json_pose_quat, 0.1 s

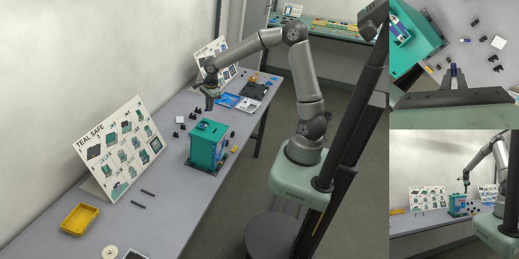R 515 -8 203, 0 0 -100, 86 -51 0, 12. Camera 50 1105 989, 35 -71 -61, -89 -46 3
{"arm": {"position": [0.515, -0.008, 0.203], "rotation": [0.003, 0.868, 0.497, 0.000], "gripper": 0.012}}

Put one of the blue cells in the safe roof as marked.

{"arm": {"position": [0.503, 0.032, 0.226], "rotation": [-0.001, 0.827, 0.562, -0.002], "gripper": 0.000}}
